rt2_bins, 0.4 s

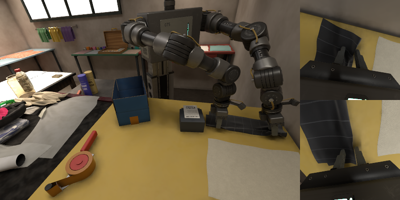R 527 13 828, 3 4 -100, 77 -64 0, 30. L 683 196 830, 22 26 -94, 76 -65 0, 30. Base. Camera 909 -500 1366, -79 29 -54, 40 91 -8

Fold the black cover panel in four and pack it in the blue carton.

0 124 130 159 128 128 128 185 124 131 159 126 128 131 133 128 128 128
